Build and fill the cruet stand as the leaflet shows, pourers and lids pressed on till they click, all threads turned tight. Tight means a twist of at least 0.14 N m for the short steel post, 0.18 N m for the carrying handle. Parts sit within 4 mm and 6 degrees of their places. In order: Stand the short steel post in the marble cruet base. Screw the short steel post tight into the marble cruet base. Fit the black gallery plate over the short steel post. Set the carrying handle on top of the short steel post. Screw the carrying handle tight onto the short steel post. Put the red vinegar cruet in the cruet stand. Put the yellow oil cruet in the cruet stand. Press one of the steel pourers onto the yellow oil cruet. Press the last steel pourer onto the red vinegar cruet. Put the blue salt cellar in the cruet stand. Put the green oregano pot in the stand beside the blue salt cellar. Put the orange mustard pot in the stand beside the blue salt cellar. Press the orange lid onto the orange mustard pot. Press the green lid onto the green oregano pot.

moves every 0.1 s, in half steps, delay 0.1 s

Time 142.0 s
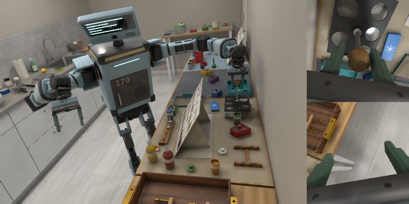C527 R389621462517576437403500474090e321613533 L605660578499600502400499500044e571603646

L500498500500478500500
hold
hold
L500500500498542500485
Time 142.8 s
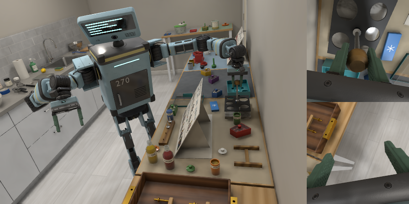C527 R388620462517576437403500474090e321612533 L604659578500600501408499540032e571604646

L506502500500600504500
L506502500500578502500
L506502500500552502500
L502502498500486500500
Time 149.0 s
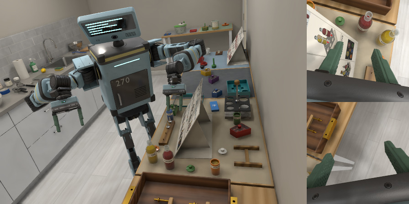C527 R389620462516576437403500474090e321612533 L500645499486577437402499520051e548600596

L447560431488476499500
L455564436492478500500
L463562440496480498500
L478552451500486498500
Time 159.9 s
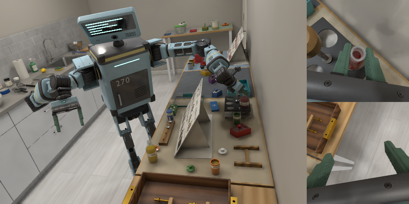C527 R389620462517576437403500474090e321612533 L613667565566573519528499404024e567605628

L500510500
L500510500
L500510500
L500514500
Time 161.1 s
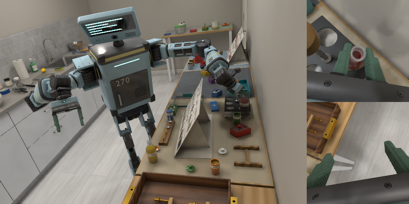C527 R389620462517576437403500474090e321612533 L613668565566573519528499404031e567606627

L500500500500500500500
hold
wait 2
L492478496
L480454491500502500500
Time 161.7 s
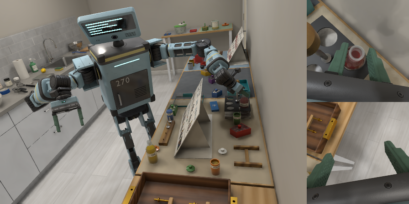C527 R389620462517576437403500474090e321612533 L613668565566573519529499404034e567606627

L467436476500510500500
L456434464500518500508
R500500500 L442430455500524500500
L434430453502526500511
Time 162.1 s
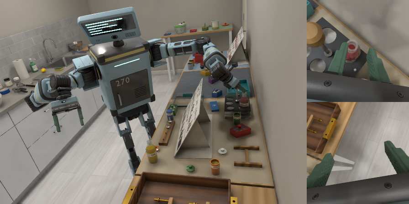C527 R389620462517576437403500474090e321612533 L605655559567573513519499402042e567600628

L428434450500528502500e491464486
L422440450500530502503e489464483
L418446450500532500500
L414452452500532500500
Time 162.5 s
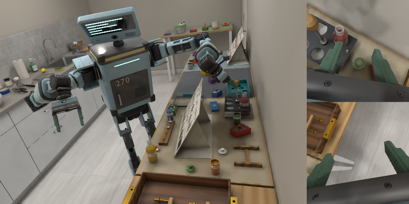C527 R389620462517576437403500474090e321612533 L588641549568573498498499400052e564593624

L410458454500532502500
L408462453500534502500
L404470453500534500500e481476471
L402474455500534500500e480476469
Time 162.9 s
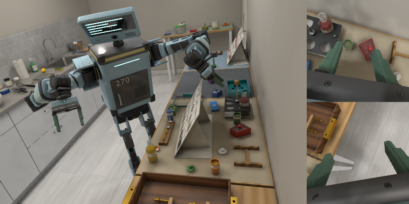C527 R389620462517576437403500474090e321612533 L569632539565573481473499404052e561588619

L398482457500536500500e480482469
L398488457500536500500
L396492459500536500500
L396498459500536502500
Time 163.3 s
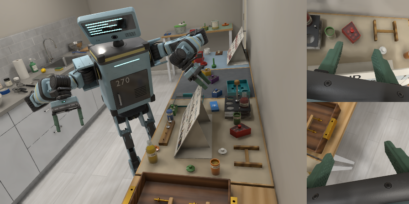C527 R389620462517576437403500474090e321612533 L547628529559573465449500414052e556585611

L394504461500538502500e472494461
L394510463500536500500e470494460
L394516465500536500500e468500458
L394520465500536500500
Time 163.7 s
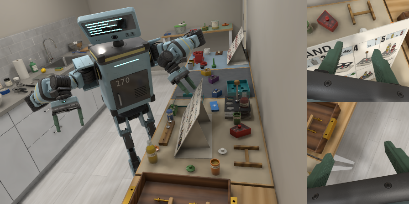C527 R389620462517576437403500474090e321612534 L524629521547573451428500431052e550584603

L396526465500536500500
L398530465500534502500
L400536465500532502500e462518456
L400540465498532500500e460518458
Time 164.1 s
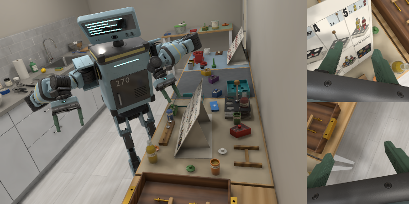C527 R389620462516576437403500474090e321612533 L502635514533573440412500452052e541588593

L402546467498532500500e458524458
L406550465498530500500e456530460
L412560464500528502500e456538462
L418562462498528502500
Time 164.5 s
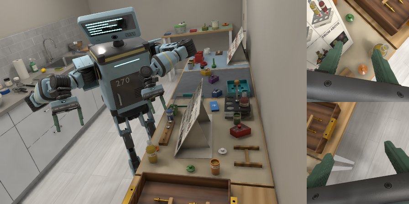C527 R389620462516576437403500474090e321612534 L481646506519573434404500473052e531594584

L430568458498524500500
L444568455498518500500
L466558458500510500500
L486544465
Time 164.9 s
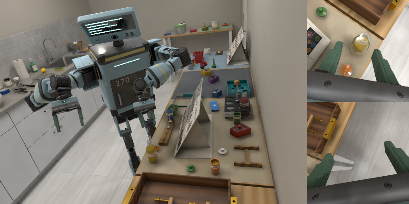C527 R389620462516576437403500474090e321612533 L467660497508572431401500488052e522604577

L497524480
hold
hold
hold
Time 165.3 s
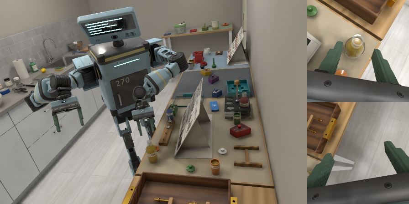C527 R389620462517576437403500474090e321612534 L466664493508572431401500489052e520606577

hold
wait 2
L502502500
hold
hold
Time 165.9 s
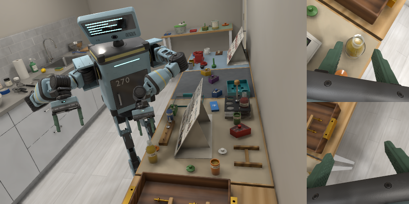C527 R389620462517576437403500474090e321612534 L466664493508572431401500489052e520607577

hold
L500506492
L501516482
L499524474
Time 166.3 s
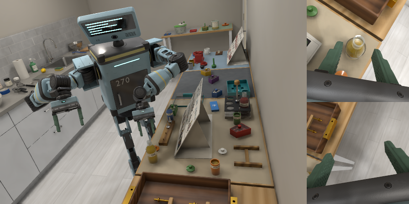C527 R389620462517576437403500474090e321612534 L466666491508572431401500489052e519608576

L501526472498500500500
L501526474e484514493
L501522478e484510493
L501518484
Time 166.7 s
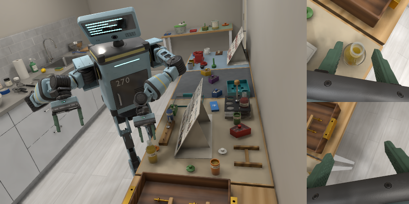C527 R389621462516576437403500474090e321613533 L467671486508572431401500489052e515611575

L500512490
L502508494
hold
hold
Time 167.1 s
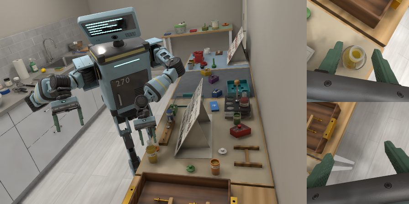C527 R389620462517576437403500474090e321612533 L467673484508572431401500489052e514613574

L500498500500500500464
hold
hold
L500500500
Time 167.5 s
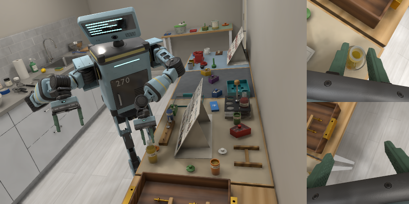C527 R389620462517576437403500474090e321612533 L467673484508572431401500489025e514613574

hold
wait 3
L500474500
L502446500
L510416502
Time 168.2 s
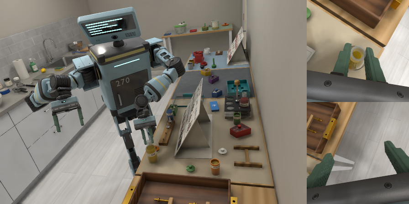C527 R389621462517576437403500474090e321612533 L467670484508572431401500489025e515610575

L518404507
L527398511e531436518
L535402514e535438522
L543404516e541444528
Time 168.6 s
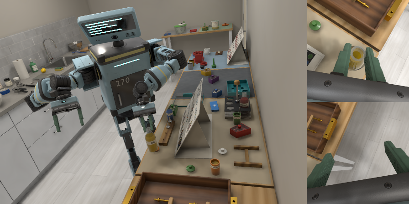C527 R389620462517576437403500474090e321612534 L471649486508572431401500489024e522597578

L549410518e543450530
L555410521e546452536
L559416525e546458538
L563418525e546462542
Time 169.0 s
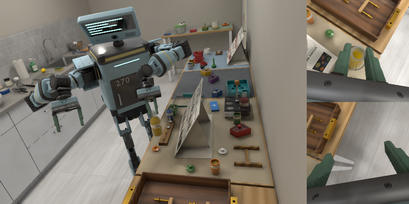C527 R389621462517576437403500474090e321612533 L482630491508572431401500489024e532587585

L567422527500500500500e546466544
L571426530e546470548
L575432532e546474550
L576434534
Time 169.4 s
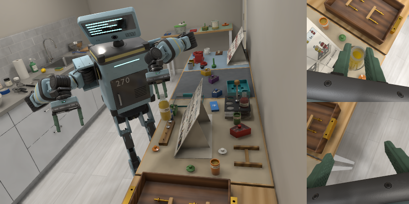C527 R389620462517576437403500474090e321612534 L497614497508572431401500489024e541580596

L580442536
L582446536500500500500
L586452538
L588462542
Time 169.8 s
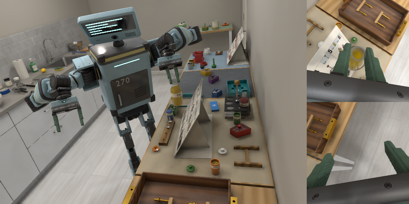C527 R389620462517576437403500474090e321612533 L514602505508572431401500489024e551578607

L590468544
L594480545500496500500e537504564
L596490547500492500500e533506562
L594502549500490500500e533516562
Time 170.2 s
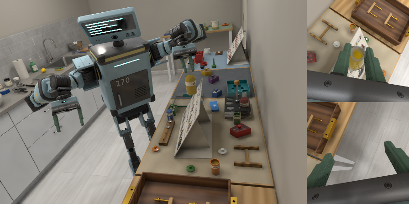C527 R389620462517576437403500474090e321612534 L534596515509572431401500487024e559580621

L594516549500488500500e531522560
L590528546500486500500e529528560
L586540546500486500500e525528557
L578554546500486500500
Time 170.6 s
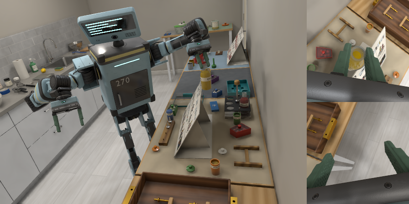C527 R389620462517576437403500474090e321612533 L554600525515572432402500478024e566585634

L572562546500486500500
L564572543500486500500
L556580539500486500500
L546582532502488500500
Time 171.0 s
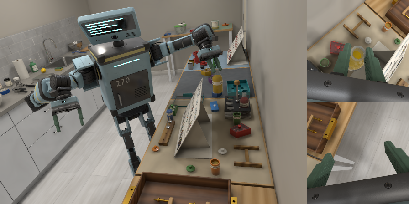C527 R389620462517576437403500474090e321612533 L569615534522572434405500468024e570594645

L537580528502492500500
L523568521500496500500
L515550515e501510518
L506524508e500502510
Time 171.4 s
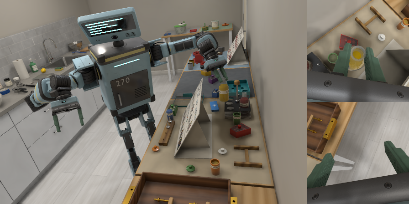C527 R389620462517576437403500474090e321612533 L576631539526572436407500463024e571599651

hold
L498502500
hold
B499501500
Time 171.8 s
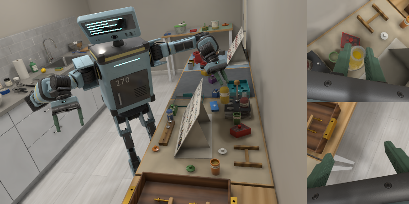C527 R389620462517576437403500474090e321612534 L576633540525572436407500463024e571599651

B494505500
B484512499
B474520498
B466527498
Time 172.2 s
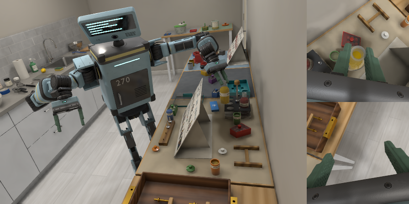C527 R389621466516577438403500474090e322612541 L577634543525573436407500463024e572599658

B463529498
B465528498
B471523498
B481515499
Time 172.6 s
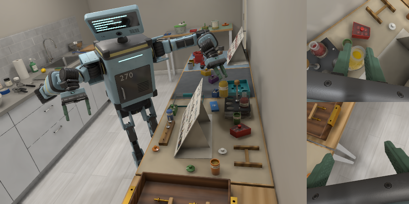C527 R393620487516576437403500475090e326612560 L581633564525572435407500464024e576599676

hold
hold
hold
hold
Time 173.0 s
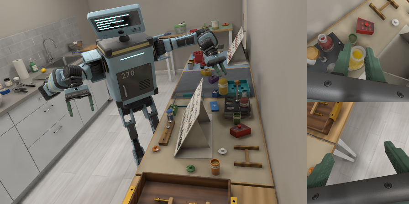C527 R393620490516576437403500475090e326612563 L581633567525572435407500464024e577599678

hold
hold
hold
hold
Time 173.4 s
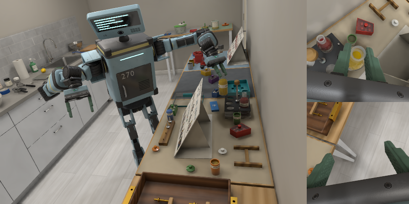C527 R393620491516576437403500475090e326612563 L582633567525572435407500464024e577599678

L507512520
L516524545
L529538569
L536544580
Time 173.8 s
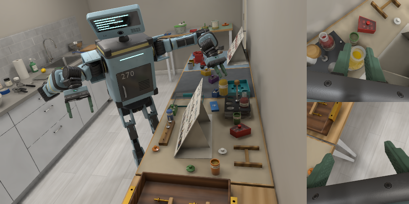C527 R393620490516576437403500475090e326612563 L584637572525572435407500464024e577602687

L548546582500498498500
L556542577500496498500
L567532565500494500500
L578522548500492502500
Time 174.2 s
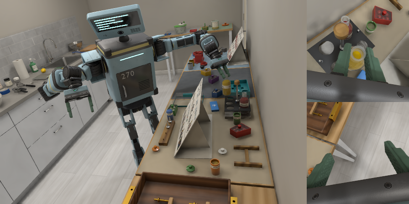C527 R393620490516576437403500475090e326612563 L595647589527572436408501462024e574606702

L583508516500492500500
L583502484500492498500
L568504461500494500500
L550514454500494500500e511492442
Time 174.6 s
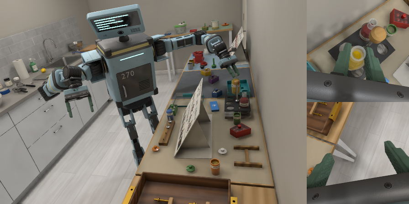C527 R393620490516576437403500475090e326612563 L612649591530572437410500457024e575607698

L528528463
L513534481
L502528494
hold
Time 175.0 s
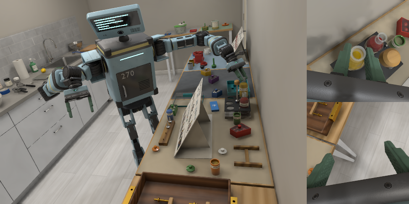C527 R393621490516576437403500475090e326612563 L618655585532572438411500455024e576607691

hold
hold
hold
hold
L500500500
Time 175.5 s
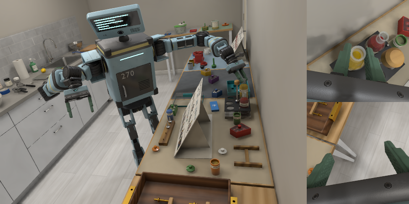C527 R393620490516576437403500475090e326612563 L618655585532572438411500455024e576607691

L498506502
L498510502
L500510502
L500508500
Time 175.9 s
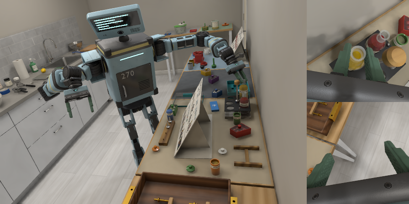C527 R393620490516576437403500475090e326612563 L618657585532572438411500455024e576607691

L500510500
L500510500
L498510500
L500508500
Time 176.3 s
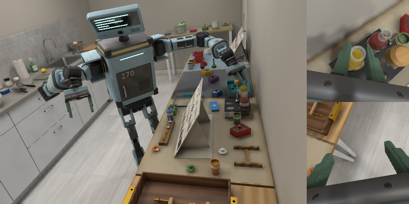C527 R393620490516576437403500475090e326612563 L618660585532572438411500455024e577608690

L500510500
L500510500
L498510500
L498508500
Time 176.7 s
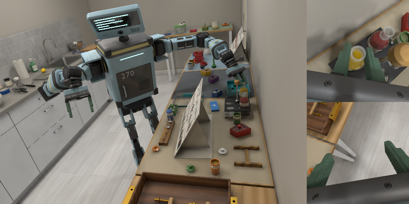C527 R393620490516576437403500475090e326612563 L618662585532572438411501455024e577608690

L498510500
L500510500
L500510500
L500508500
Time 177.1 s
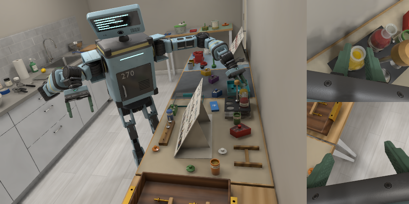C527 R393620490516576437403500475090e326612563 L618665585532572438411501455024e577609690

L500510500
L500510500
L498510500
L498508500
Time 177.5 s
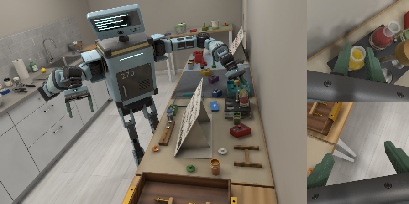C527 R393620490516576437403500475090e326612563 L618667585532572438411501455024e577610689

L498510500
L500510500
L500498500
hold
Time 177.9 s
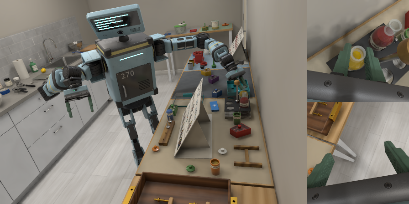C527 R393620490516576437403500475090e326612563 L618668585532572438411501455025e577610689

hold
hold
hold
hold
L500500500500500500510
